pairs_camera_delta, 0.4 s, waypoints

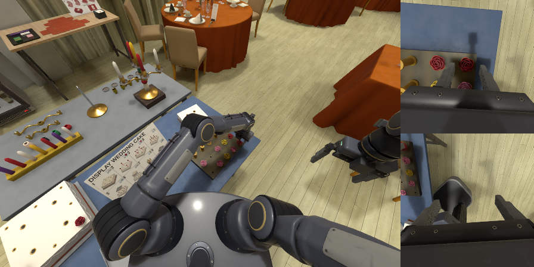R 430 112 465, 0 56 83, 84 45 -31, 110. L 253 30 898, 17 40 90, 71 58 -39, 49. Base. Head -1 56. Camera 830, 0 -56 -83

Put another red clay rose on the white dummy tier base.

R: rotation rx=+0.0 ry=+0.0 rz=+0.0 | L: position x=-1 y=+27 z=+42 | base forward=+0 left=+0 turn_left=+0.0
